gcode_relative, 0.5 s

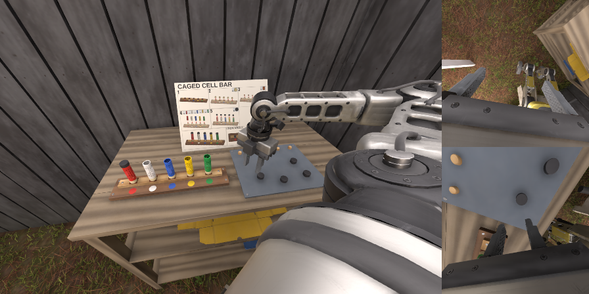R 282 -380 76, 0 0 -100, -100 0 0, 38. L 340 331 319, 0 0 -100, 0 -100 0, 110. Base. Head -44 38. Camera 102 -60 433, 57 -54 -62, -69 -72 0

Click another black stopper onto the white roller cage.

T1 G91 G1 X-20.1 Y-31.7 Z-23.4 A0.1 B-0.1 C-1.5 S38.4
